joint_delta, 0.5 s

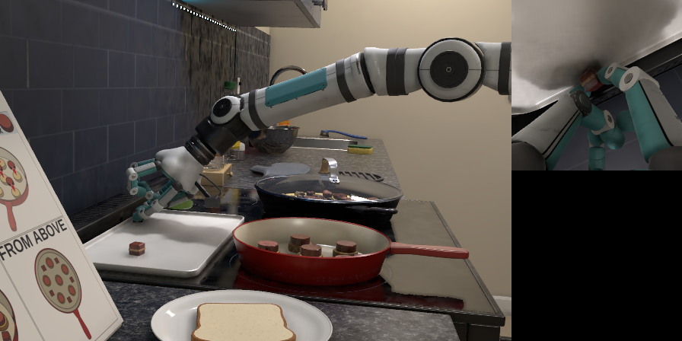R joints 14 82 28 36 36 -53, 956 -136 28, 67 19 -72, 70 19 69, 39, tips 0 28 100, 15 -5 149, 16 22 108, -16 22 108, -14 -4 148. Torso joints 751. Base. Camera 562 963 282, 15 -98 -15, -99 -16 4

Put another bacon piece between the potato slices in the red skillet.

R505355650481572443500t500500500i489499495r500500500l511501494 B500500500
